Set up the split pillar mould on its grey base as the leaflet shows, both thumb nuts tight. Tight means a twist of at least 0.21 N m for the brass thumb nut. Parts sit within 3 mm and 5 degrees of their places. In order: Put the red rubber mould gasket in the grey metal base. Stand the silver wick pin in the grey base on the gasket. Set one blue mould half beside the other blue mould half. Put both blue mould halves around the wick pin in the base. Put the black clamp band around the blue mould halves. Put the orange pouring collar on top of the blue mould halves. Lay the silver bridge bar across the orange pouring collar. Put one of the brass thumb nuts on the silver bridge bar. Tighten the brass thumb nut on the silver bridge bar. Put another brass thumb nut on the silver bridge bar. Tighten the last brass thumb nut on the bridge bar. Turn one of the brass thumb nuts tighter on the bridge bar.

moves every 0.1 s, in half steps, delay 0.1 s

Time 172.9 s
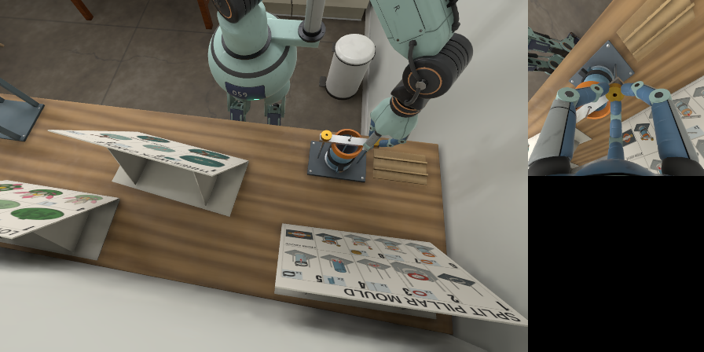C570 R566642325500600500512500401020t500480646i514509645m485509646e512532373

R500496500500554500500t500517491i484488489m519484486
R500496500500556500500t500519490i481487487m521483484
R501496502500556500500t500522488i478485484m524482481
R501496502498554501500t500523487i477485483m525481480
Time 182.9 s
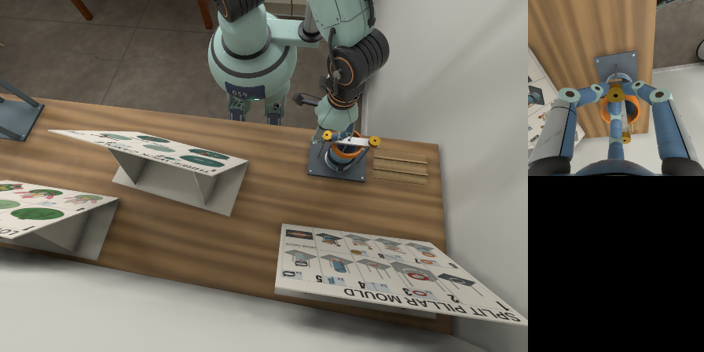C570 R536643331500600500580500560020t500481646i516509645m485508645e495522381

R503498501499598498500
R503498501499600498500
R503498501500600500500
R503498501500600500500
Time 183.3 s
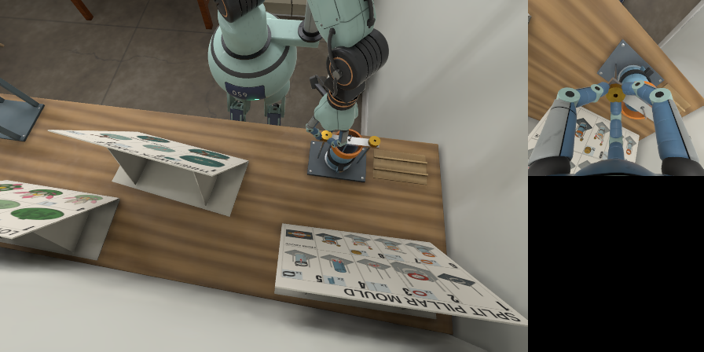C570 R536643330500600500600500491020t500481646i516509645m485508645e495522381

R503498501500600500500
R503498501500600500500
R504498501499598498500
R504498499497598499500
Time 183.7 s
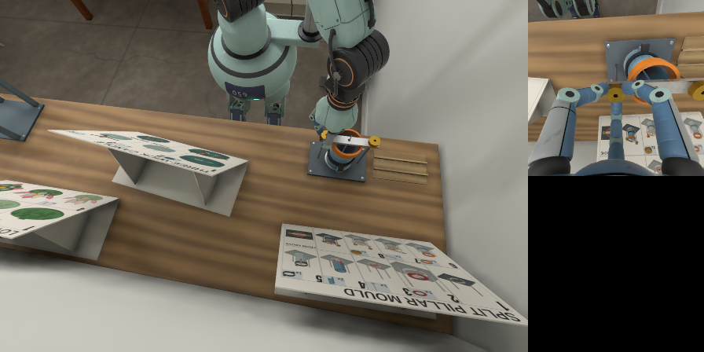C570 R536643330499600500568501426020t500481646i517508645m486510645e495522381

R502496499498598501500i473491483m522481483
R502496499500580500500i471494483m519478483
R501496497499564498500i470496483m518475483
R501496497499558498500
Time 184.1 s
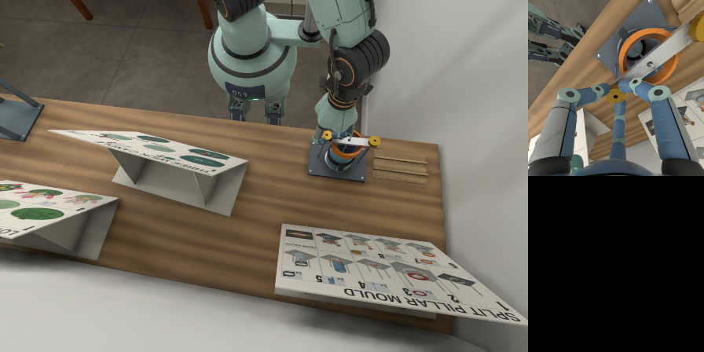C570 R536643331499600500507500400020t500482645i518503644m489514645e495522381

R501496497500556500500i469497483m517474483
R501496497500542500500
R502496499497526499500t501522488i469498482m517473482
R500496500497520499500
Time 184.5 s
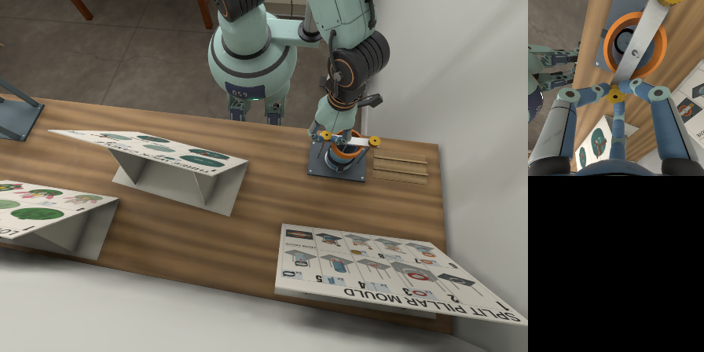C570 R536643330499600501470501405020t500482645i517504644m488513645e495522380

R499496498500520500500
R500500500500500500500t501521488i469498483m519473481
hold
hold
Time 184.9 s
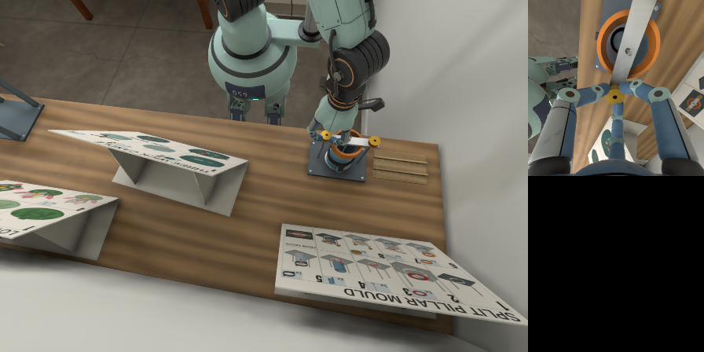C570 R536643330500600500462500408019t500482645i515505644m486512645e495522380

Rt501521488i470498483m519473481
hold
hold
R498500501500508500500
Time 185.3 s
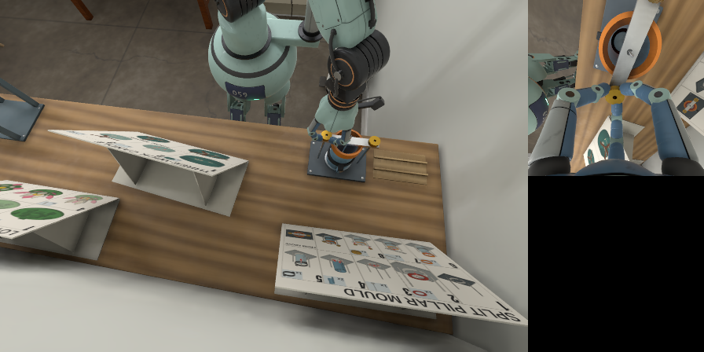C570 R536643330500600500464500407020t500482645i514507644m484511645e495522381

R498500501500516500500
R496500501500522500500
R496500501500526500500t501521489i472498484m521473480
R496500501500520500500
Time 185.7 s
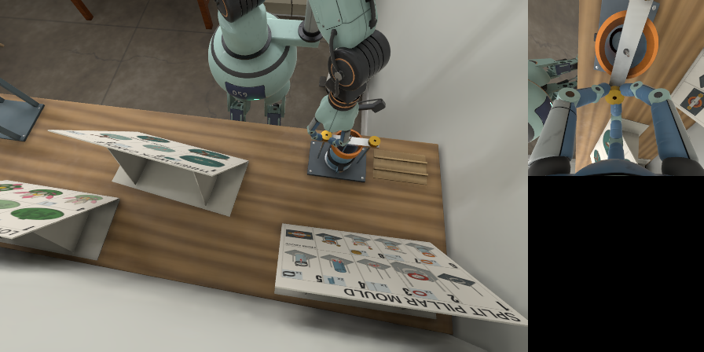C570 R536643330500600500456500410020t500482645i514507644m483510645e495522381

hold
hold
R497500503500518500500
R497498503500530500500
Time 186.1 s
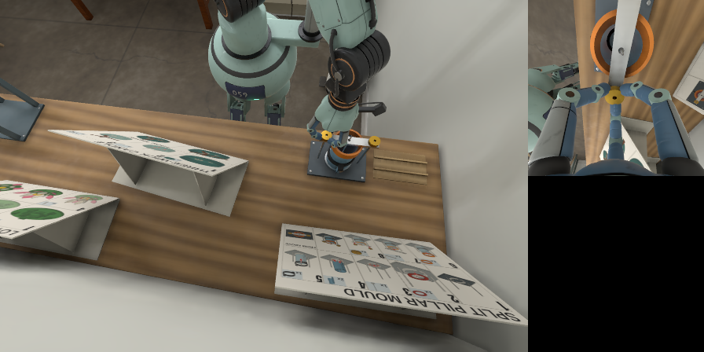C570 R536643330500600500449500414020t500482645i514508644m483509646e495522380

R497498503500522500500
hold
hold
R497500503500516500500i472499484m523474479
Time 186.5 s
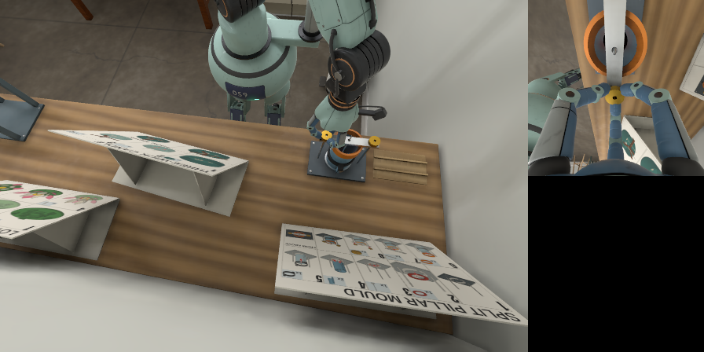C570 R536643330500600500438499422020t500482645i514508644m482509646e495522381

R497500503500528500500
R497498503500522500500
hold
hold
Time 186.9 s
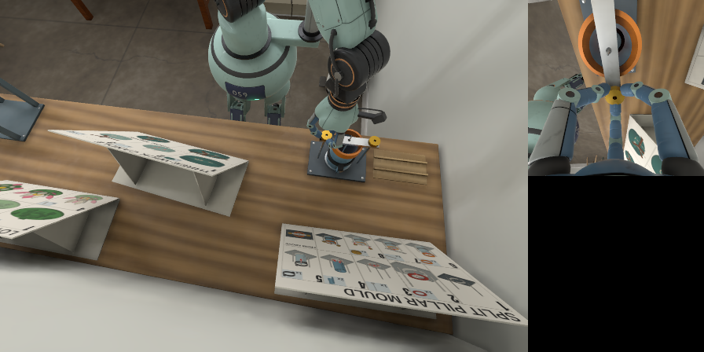C570 R536643330500600500429499430020t500482645i514508644m482509646e495522381

R498500501500500500500
hold
hold
Ri472500485m523475479
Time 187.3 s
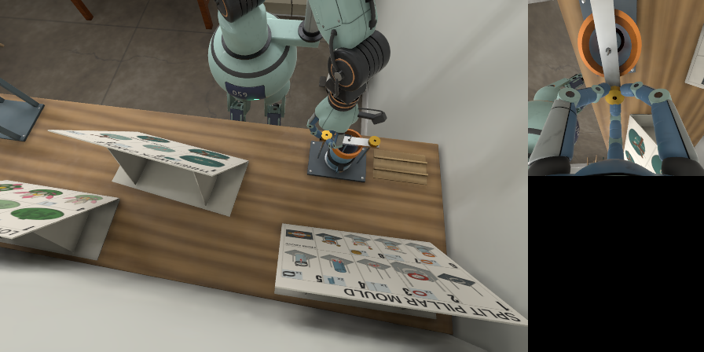C570 R536643330499600500429499430020t500482645i513508644m482509646e495522380

R500500500500500500500
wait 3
Rt500519490i475498486m525476479
Rt500509496i489497495m513489493
Rt500499500i500501500m500500501
Rt500498500i502502500m498501500
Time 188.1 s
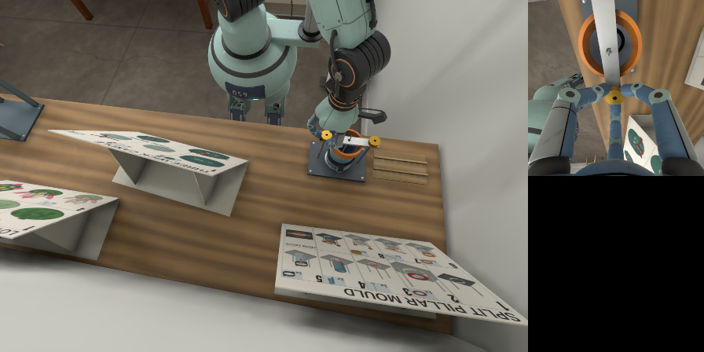C570 R536643330499600500430499429020t500482645i513508645m482510646e495522380

Rt500496500i503503500m496501500
Rt500490500i509507500m491504499
Rt500489500i511507501m490505500
Rt500492501m495504501
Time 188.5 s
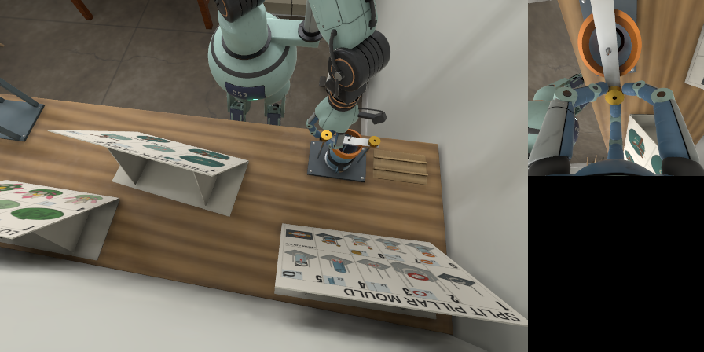C570 R536643330499600500429499429030t500477646i518510645m478512646e495522380

hold
Ri502501501
hold
hold
R498482501500504500500t500493500i506503500m494503500
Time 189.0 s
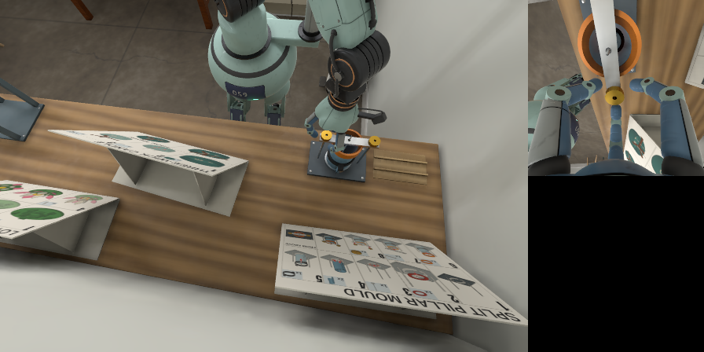C570 R536643330499600500429499430047t500469647i527516646m473516647e495522380

R497460505t500488500i510505500m490506500
R502438520499500498500
R508426537
R511430560502498499500
